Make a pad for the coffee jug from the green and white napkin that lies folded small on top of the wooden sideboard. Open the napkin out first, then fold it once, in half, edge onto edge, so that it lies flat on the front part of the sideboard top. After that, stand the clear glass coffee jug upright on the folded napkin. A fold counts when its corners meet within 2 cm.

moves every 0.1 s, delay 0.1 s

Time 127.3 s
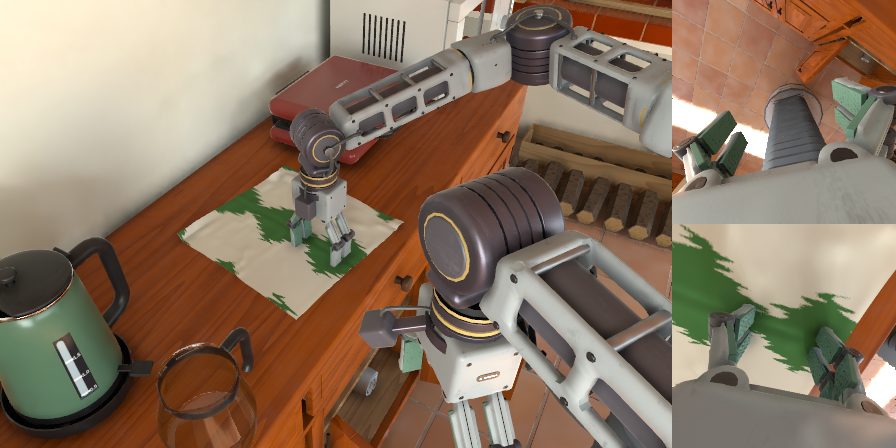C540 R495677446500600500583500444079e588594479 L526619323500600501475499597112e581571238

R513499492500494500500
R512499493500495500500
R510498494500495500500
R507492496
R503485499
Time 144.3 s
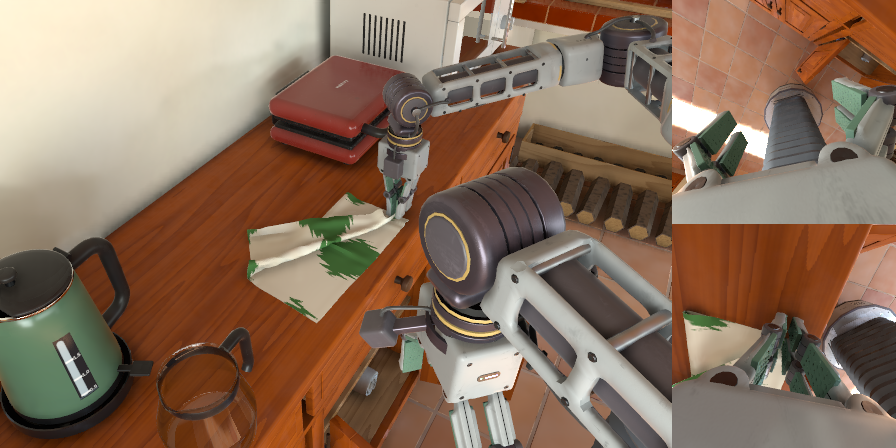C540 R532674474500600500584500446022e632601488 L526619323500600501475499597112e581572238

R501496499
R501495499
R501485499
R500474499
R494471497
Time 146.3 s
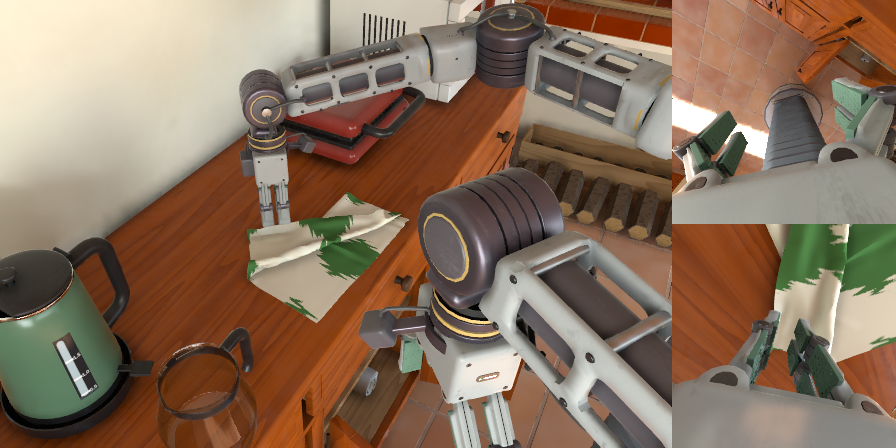C540 R472665456501600500517500401023e571590468 L526619323500600501475499597112e581571238

R501498500500500501500
hold
R502498499
hold
R497501499500499500515
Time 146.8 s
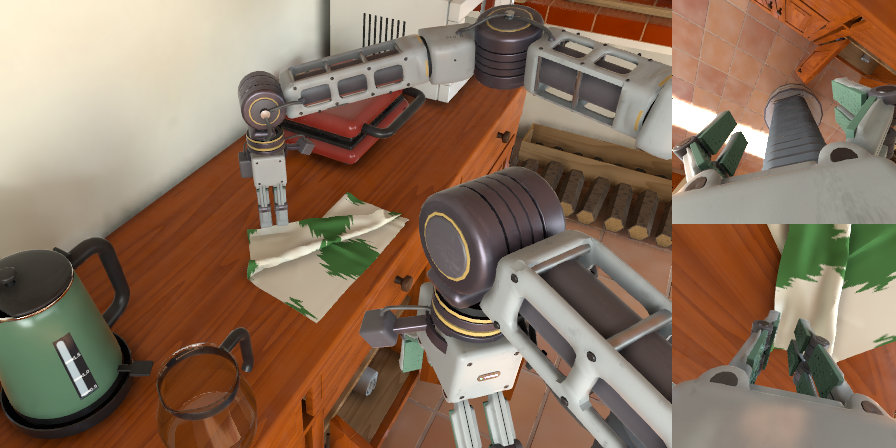C540 R472665456500600500516500401023e571591468 L526619323500600501475499597112e581571238

R487507500500497500500
R483513500500497501500
R490517500
R499516500
R502511500
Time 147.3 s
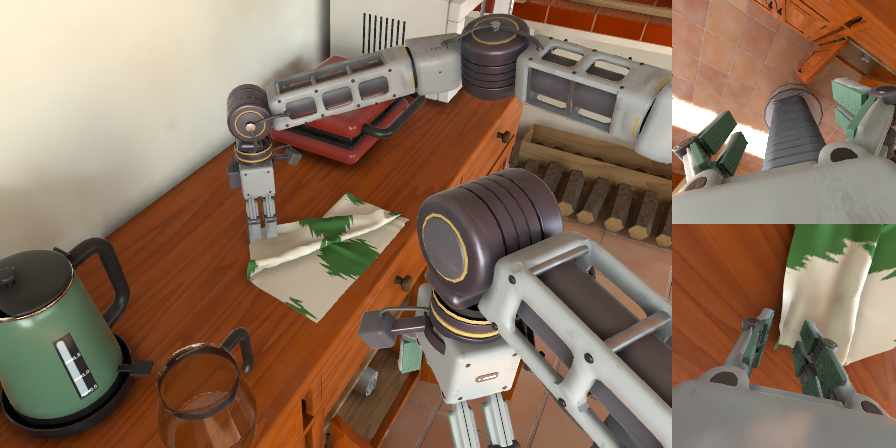C540 R466673456500600500520500402038e565593463 L525619323500600501475499597112e581571238

R502505500
R502501499
hold
hold
hold
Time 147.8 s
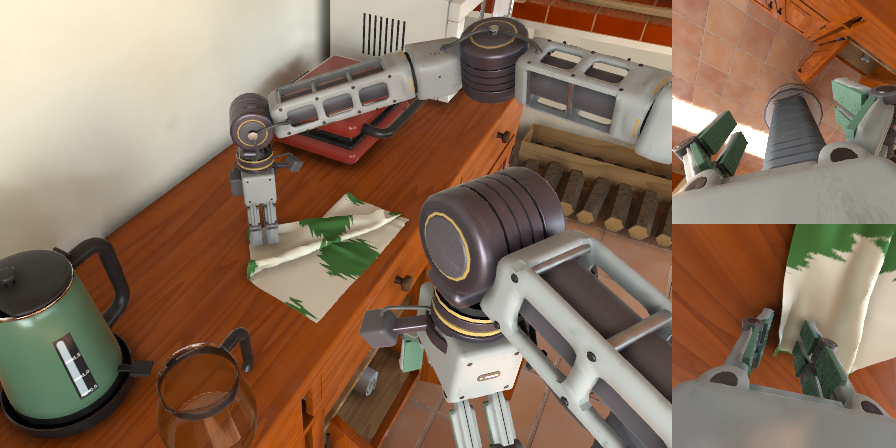C540 R466675456500600500520500402038e565594463 L526619323500600501475499597112e581571238

R501498500500500500462
hold
hold
hold
hold
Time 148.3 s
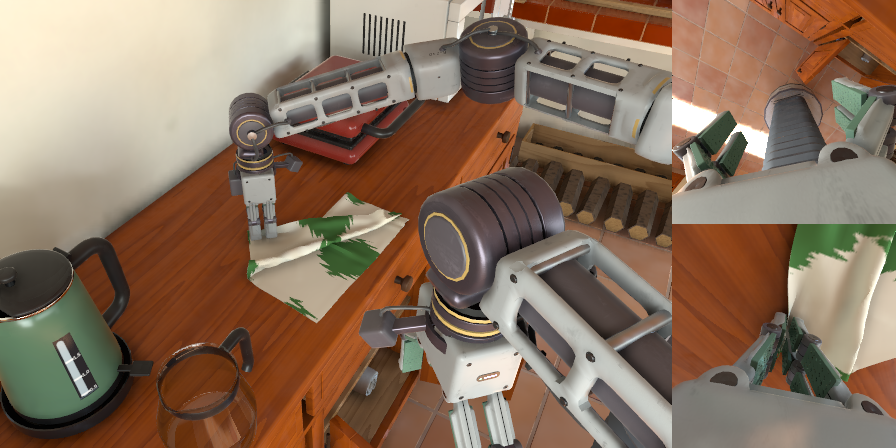C540 R466675456500600500520500402002e565594463 L526619323500600501475499597112e581571238

hold
hold
hold
R502492498
R503486496
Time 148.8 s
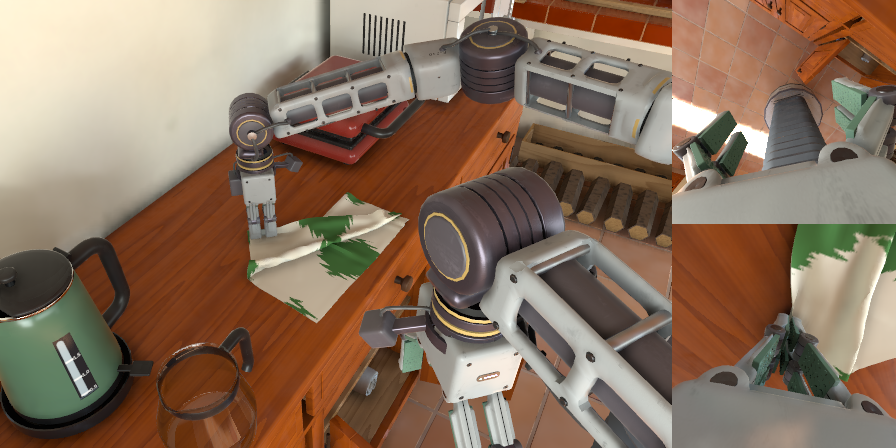C540 R466674456500600500520500402002e565594463 L526619323500600501475499597112e581571238

R503481495
R503480495
R502487496
R502494498
hold
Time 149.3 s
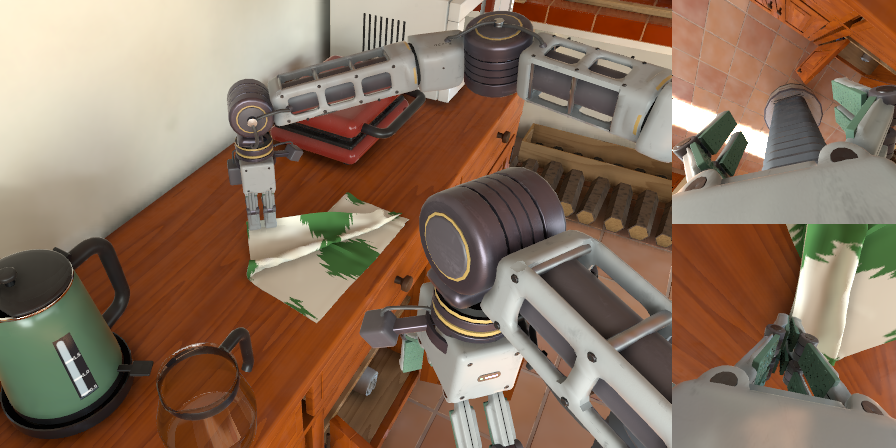C540 R466668454500600500520500402002e566592464 L526619323500600501475499597112e581571238

hold
hold
R510482497500494500500
R519467492500488500500
R524463483500484500500
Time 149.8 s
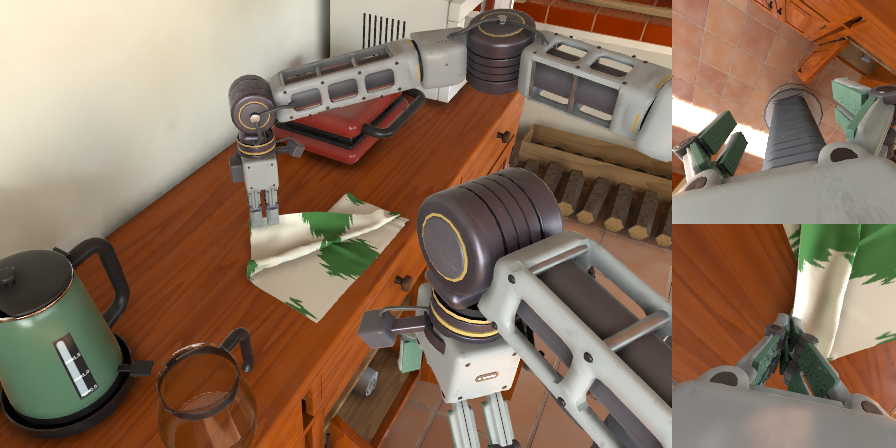C540 R470662453499600500528500404002e570590468 L525619323500600501475499597112e581571238

R525469473500482499500
R525477465500482499500
R526485461500482499500
R526494459500483499500e505498503
R526501458499483499500e500498500
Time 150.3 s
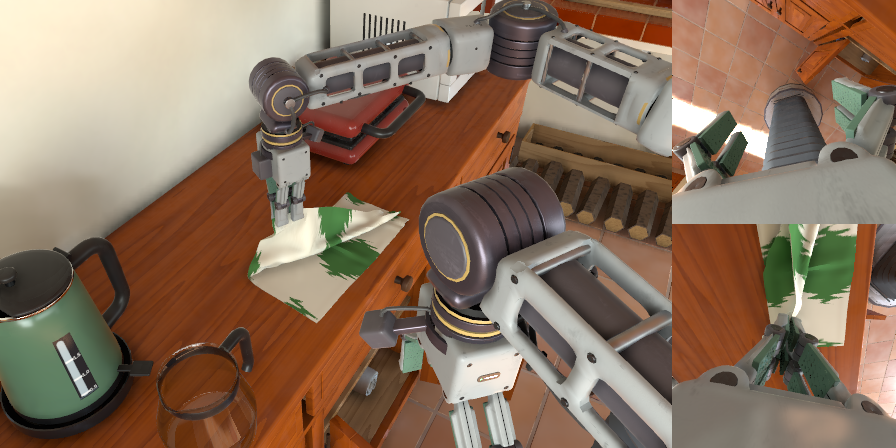C540 R484652433499600501559501419001e577588473 L526619323500600501475499597112e581571238

R524510459499483499500e496499497
R522517461500482500500
R518524464500482500500
R514528469499484500500
R510529476499488500500
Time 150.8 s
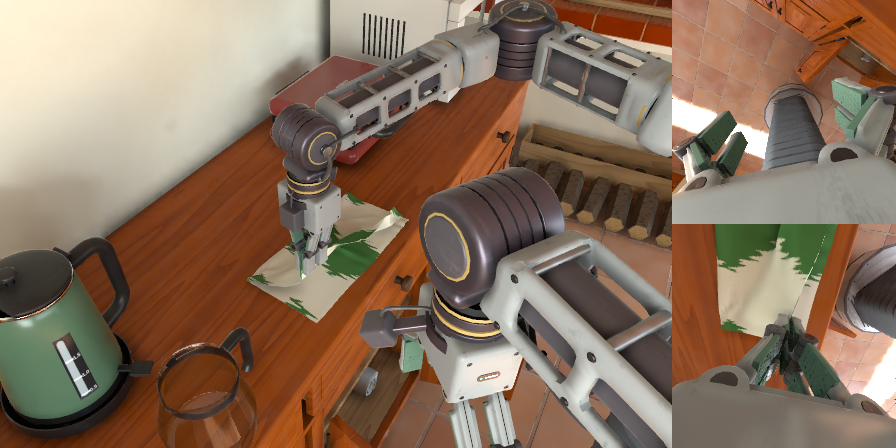C540 R492664414500600500581500441001e575590472 L526619323500600501475499597112e581572238

R506526483500493500500
R503520490500497500500
R502513495
R502505498
R502500499
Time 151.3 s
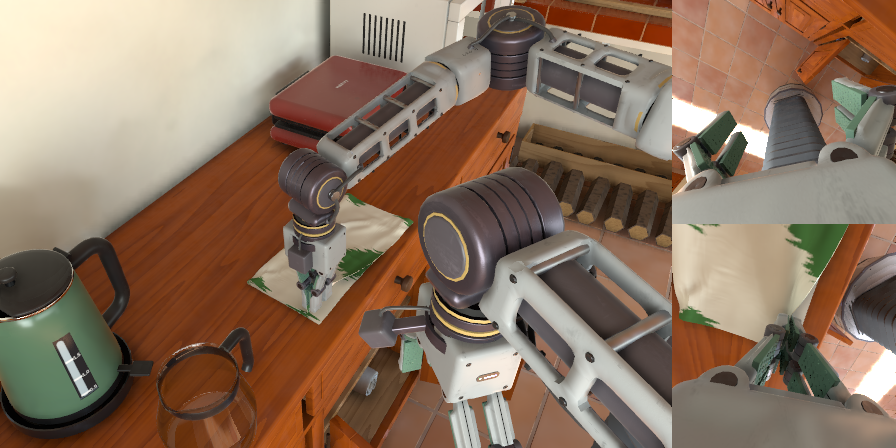C540 R493673411500600500583500444001e572592470 L526619323500600501475499597112e581572238

hold
hold
R503502497
R505504496
R505504497
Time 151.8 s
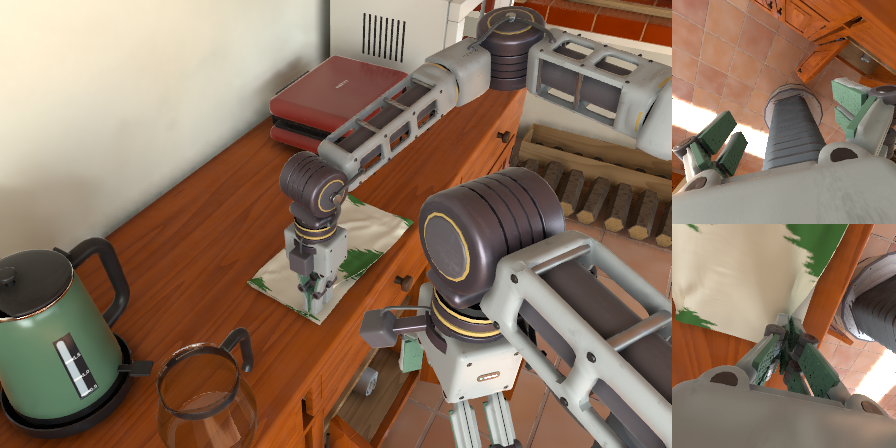C540 R494674410500600500583500444001e572592469 L526619323500600501475499597112e581572238

R503501498500499500521
R506498497
R510496494500500500521
R512496492
R513497491
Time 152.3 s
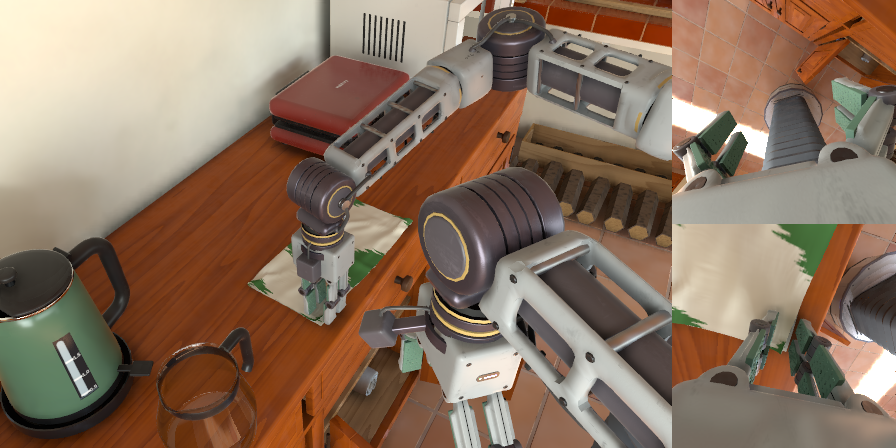C540 R498674407500600500583500445026e573592470 L526619323500600501475499597112e581572238

R511496493
R509494495500500500504
R505488497
R502481498500500500510
R496474496e496491496
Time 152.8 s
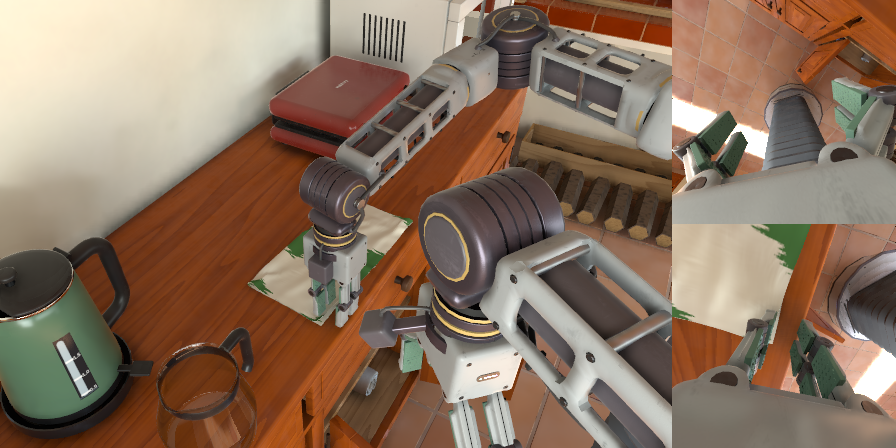C540 R501670405500600500583500445039e575591471 L526619323500600501475499597112e581572238

R490470493500500500515
R484470490
R480472488500500500513
R482477489
R486482491
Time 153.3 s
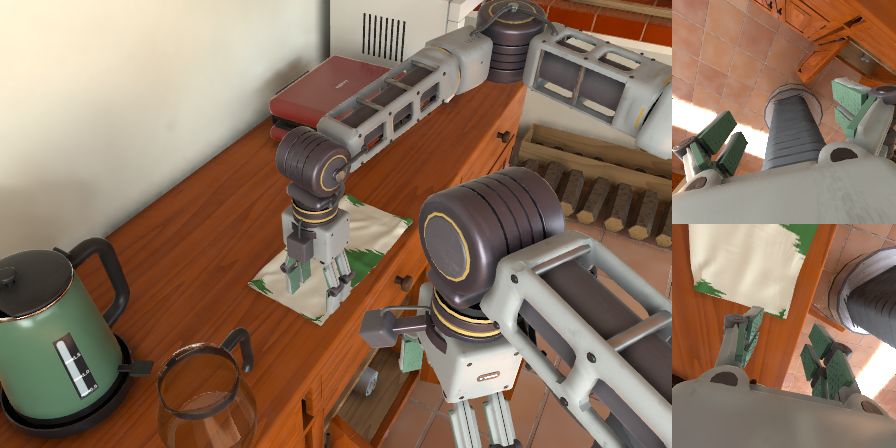C540 R492656401500600500583500445062e569587466 L526619323500600501475499597112e581572238

R493489495
hold
hold
hold
R507499508500500500497
